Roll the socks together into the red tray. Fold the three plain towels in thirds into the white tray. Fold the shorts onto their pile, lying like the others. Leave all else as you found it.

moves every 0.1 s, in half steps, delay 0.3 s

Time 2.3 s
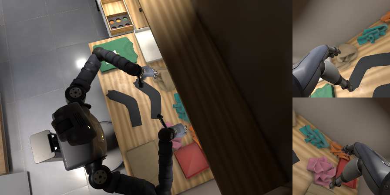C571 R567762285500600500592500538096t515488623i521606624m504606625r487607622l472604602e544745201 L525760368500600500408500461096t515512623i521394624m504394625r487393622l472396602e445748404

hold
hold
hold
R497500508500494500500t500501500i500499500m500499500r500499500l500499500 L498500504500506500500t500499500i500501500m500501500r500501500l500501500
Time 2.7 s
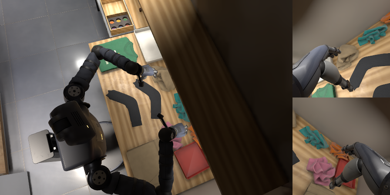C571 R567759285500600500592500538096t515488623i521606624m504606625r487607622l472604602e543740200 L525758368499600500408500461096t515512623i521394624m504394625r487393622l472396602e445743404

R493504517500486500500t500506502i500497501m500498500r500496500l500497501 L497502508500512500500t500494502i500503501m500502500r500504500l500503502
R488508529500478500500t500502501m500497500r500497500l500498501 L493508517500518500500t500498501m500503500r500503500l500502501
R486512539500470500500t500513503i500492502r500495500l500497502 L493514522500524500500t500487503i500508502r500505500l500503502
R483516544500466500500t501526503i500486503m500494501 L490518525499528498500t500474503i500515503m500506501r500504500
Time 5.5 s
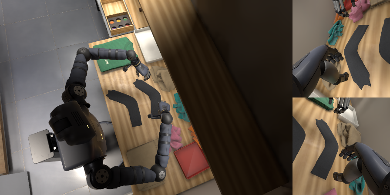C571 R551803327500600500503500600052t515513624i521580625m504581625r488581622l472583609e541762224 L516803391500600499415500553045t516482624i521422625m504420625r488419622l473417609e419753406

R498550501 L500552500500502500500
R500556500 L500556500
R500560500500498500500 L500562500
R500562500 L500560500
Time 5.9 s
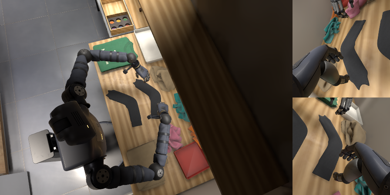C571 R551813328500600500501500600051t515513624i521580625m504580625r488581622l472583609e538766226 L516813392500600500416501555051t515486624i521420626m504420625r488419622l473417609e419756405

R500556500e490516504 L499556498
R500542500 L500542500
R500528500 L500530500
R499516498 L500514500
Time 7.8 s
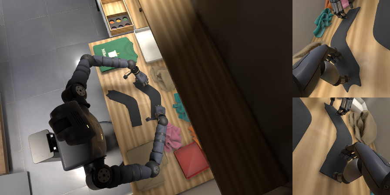C571 R550835329500600500500500600051t515513624i521580625m504580625r488581622l472583609e533775228 L516835391500600499417500555051t515486624i521420626m504420625r488419622l473417609e421765401

hold
L500500500
hold
R500500500
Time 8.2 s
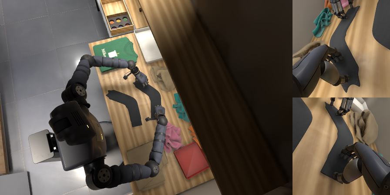C571 R549836329500600500500500600051t515513624i521580625m504580625r488581622l472583609e533776229 L515836391500600499417500555051t515486624i521420626m504420625r488419622l473417609e421766401

R500502500 L500502500
hold
R500502500
R500502500 L500502500
R500504500 L500504500
L500504500
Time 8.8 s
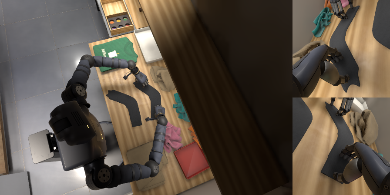C571 R549836329500600500500500600051t515513624i521580625m504580625r488581622l472583609e533776229 L516836391500600499417500555051t515486624i521420626m504420625r488419622l473417609e421766400

R500502500 L499504498
R500502500t500502500i500498500m500498500r500498500l500497500 Lt500498500i500502500m500502500r500502500l500503500
Rt501511499i500494499m500497499r500494500l500493500 Lt500493499i500504499m500501500r500506500l500506500
R499502498t502525496i500487499m500493499r500494500 L500502500t501480497i500510499m500504500
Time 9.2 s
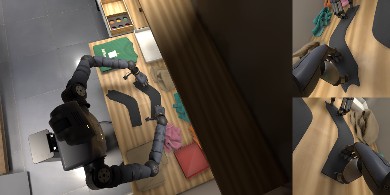C571 R549837329500600500500500600051t515513624i521580625m504580625r488581622l472583609e532776229 L516837392500600499416500555051t515486624i521420626m504420625r488419622l473417609e422766400

R499504498t502532492i500483497m500491498r500494500l500495500 Lt502470493i500515498m500508499r500505500l500504500
Rt501520495i500488498m500491499r500494500l500495500 L500504500t502479495r500505500l500504500
R502502499t500504500m500493500r500492500l500492500 Lt500494499i500506499m500507499r500507500l500507500
R502502499t499493504i500500501r500492500l500492500 L500502500t499505503i500501500r500508500l500508500
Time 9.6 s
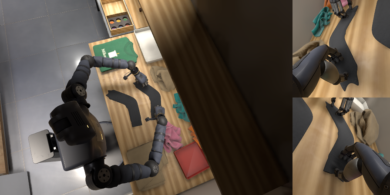C571 R549837329500600500500500600027t516530622i521571625m504575624r488575622l472577609e532776229 L515838391500600499416500555033t516473623i521427625m504423625r488424622l473423609e422767400

R500504500t499491504i500502502r500493500l500493500 L500502500t499509504i500499501m500503501r500506500l500507500
R500504500t499492503r500495500l500495500 L500504500t499507503i500498501r500504500
Rt499494502m500498501r500496500 Lt499505502r500503500l500503500
Rt500495502l500497500 L500504500t499504501i500499501m500502500r500503500l500502500
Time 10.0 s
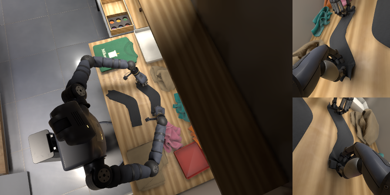C571 R549838329500600500500500600011t516539621i521563623m504567624r488566622l472568609e532777229 L515838391500600499417501555014t516462621i521436624m504431624r488433622l473431609e422767400

R500506500t500496501r500498500 L500506500501500502500l500502500
hold
Rt500495501i500503501m500501500r500502500l500502500 Lt500504501i500497501m500499501r500499500l500499501
Rt500490501i500507501m500505500r500508500l500508500 Lt500508501i500493501m500496501r499493500l500493501
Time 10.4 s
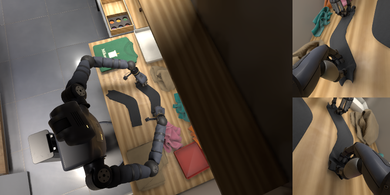C571 R549837329500600500500500600016t515534623i521563624m504566625r488562622l472563609e532777229 L516838391501600499416501555019t515468623i521435625m504432625r488437622l473434609e422767400

R500506497t500487501i500511500m500509500r500513500l500512500 Lt500512501i500490501m500493501r500489500l500488500
Rt500487501i500511501m500509501r500511500l500512500 Lt500512501i500490501r500489500
Rt499489501i500509501m500507501r500507500 L500506500t500511500i500491500m500494500
Rt499491501i500506501 Lt500509500i501492500m500495500l500498500
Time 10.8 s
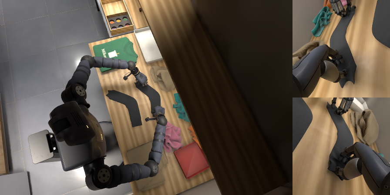C571 R549837329500600500500500600023t515529623i521566625m504568625r488566622l472568609e532777229 L516838391500600500416500555024t515472624i521434625m504431625r487433622l472431610e422767400

Rt500493500m499503500 Lt499508500i501492500m500495500
Rt500499500i501500500m500499500r500498500l501498500 Lt499502501i500498501m500500501r500503500l500502500
Rt501508499i500496499r500494500l500494500 Lt500491499i500504500m500502500r500506500l500506500
Rt502522496i500489498m500495499 Lt502476494i499512498m500506499l500505500
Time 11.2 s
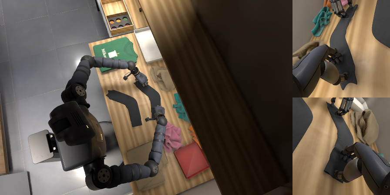C571 R549837329500600500500500600041t515519624i521575626m504575625r488575622l472577609e532777229 L515838391500600500416500555038t515480624i521427625m504426625r488424622l472423609e422767400

Rt503535489i499483496m500491498 Lt504463487i499520495m500510497r500504500l500504500
Rt504536485i499481494m500489497r500498500l500498500 Li500518495m500510497r500503500l500503500
Rt502522490i500486496m500490498r500496500l501496500 L498504501t501486495i500511497m500508499r500505500l500505500
R500504500t500505500i500492499m500495500r500495500l501494500 Lt500498501i500506499m500503501r500506500l500506500
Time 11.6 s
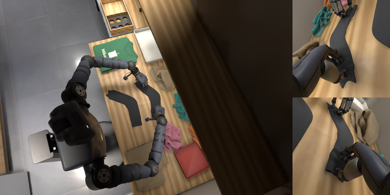C571 R549838329500600500500500600023t516532622i521568624m504573624r488570622l472572609e532777229 L516838391500600500416500555019t516465621i521433624m504429624r488430622l472428609e422767400

R500504500t499497503i500495500m500499501r500495500l500494500 L499504498t499505503i500504500r500506500l500506500
R500506500t499493504i500497500m500500502r500495500l500495500 L500506500t498508504i500503500m500499501r500505500l500505500
Rt499492504i500498500r500495500l500496500 L500506500t498509504i500501500m500500501r500504500l500504500
Rt499492503i500500501m500501501l500497500 Lt499508503i500499501m500499501
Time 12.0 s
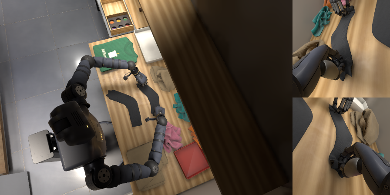C571 R549838329500600500500500600000t517549617i521561624m504563623r488565622l473567609e532777229 L515838391500600500416500555000t517452618i521438624m504438623r488436622l472434609e422767400

Rt499493503i500501501l500498500 Lt499506502i500498501
Rt499494502r500498500l500498500 Lt500505501m500499501
Rt500494502i500502501m500502501r500501500l500501500 L498508501t500505501i500497501m500498501r500499500l500499500
Rt500491502i500505501m500503501r500505500l500505500 Lt500507502i500495502m500497502r500495500l500495500
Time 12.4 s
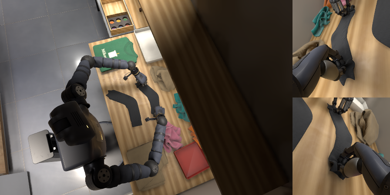C571 R549838329500600501500499600004t516541621i521559624m504562624r488560622l472562609e532777229 L516838391500600500416500555008t516462622i521440624m504438624r488440622l472439609e422767400

Rt500488502i500507501m500504501r500508500l500508500 Lt500509502i500493502m500495502r500493500l500492500
R500508497t500488502i501507501m500504501r500507500l500507500 L500506500m500495501r500493500
Rt500489502i501507501m500504501 Lt500508501i500493501m500495501r500496500
R502508499t500490501i501506501 Lt500506501i501494501
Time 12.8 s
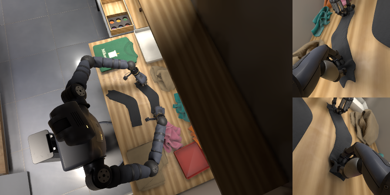C571 R549838329500600501500499600011t515536623i520561624m504564624r488562622l472564609e532777229 L515838391501600500416500555014t515467623i521439624m504437624r488437622l472436609e422767400

Rt500492501i500505501m500503501 Lt500506501i501494501m500497501
Rt500497501i500501501m500500501r500497500l500498500 Lt500501501i500499501m500500501r500503500l500502500
R502506499t501510498i500497499m500499500r500495500l500495500 L500506500t501491498i500504499m500501499r500506500l500505500
Rt502526492i499488497m500494498 Lt502478493i499511497m500505498
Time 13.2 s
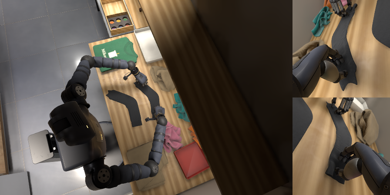C571 R549837329500600500500500600023t515528624i521566625m504567625r488568622l472570609e532777229 L516838391500600500416500555024t515473624i521434625m504433625r488432622l472431609e422767400

R500508500t504538483i499481493m500490496r500497500 Lt503469488i499516495m500508497r500504500l501504500
Rt504530485i499483494m500491497r500498500l500498500 Lm500507498
Rt503518490i500487495m500493498r500497500l500497500 Lt503477488i500515494m500508498r500502500l500502500
Rt502512494r500496500l500496500 L498504501t503479489r500502500l500503500
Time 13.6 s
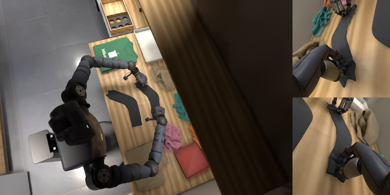C571 R549838329500600500500500600003t516543620i520559623m504563624r488563622l472565609e532777229 L516838391500600500416500555006t516459621i521440624m504436624r488437622l472435609e422767400

R502506499t499478509i501504503m500505504r500501500l500501500 L500506500t502483491i499515495m500504499r500503500l500503500
R500500500i500505503 L500500500t501487494i499513496m500502500r500503500l500503500
Ri500507503 Li499514496m500503500r500503500
R501504502m500503501 Lt502486494l500502500
